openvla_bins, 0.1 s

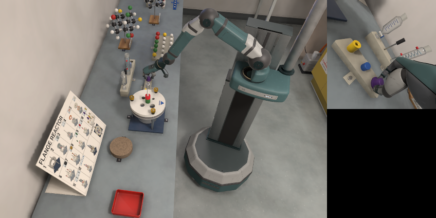R -100 -208 1699, -9 44 90, -100 -7 -6, 8, tips 15 30 124, 16 62 125, 6 44 72. Base. Camera 1173, 5 -67 -74

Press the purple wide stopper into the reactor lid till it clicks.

128 125 125 128 128 128 0 128 128 128 128 128 128 128 128 127 128 128 128
